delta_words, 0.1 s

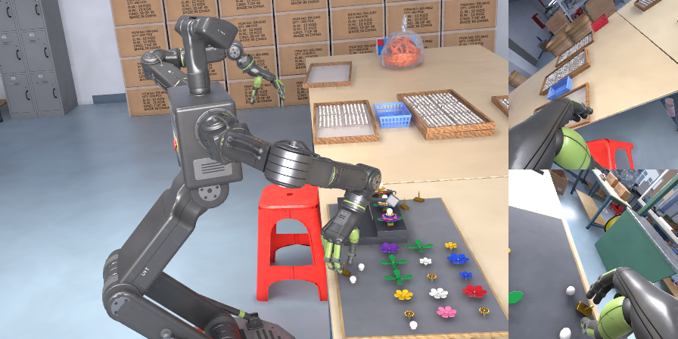R 156 776 1342, -1 100 0, -76 -1 -65, 28, tips 15 25 124, 24 69 125, 6 68 125, -10 40 66, -22 39 60. L 0 560 2229, 0 100 0, -98 0 -21, 96, tips 15 12 123, 21 -106 124, 4 -106 125, -13 -107 122, -28 -104 102. Base. Camera 815, -3 35 94, 100 9 0

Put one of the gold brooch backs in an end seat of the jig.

R right 1 down 16 near 2 tipaway 0 open 1t500500500i500500499m500500500r500499500l500500500 L right 0 B500500500
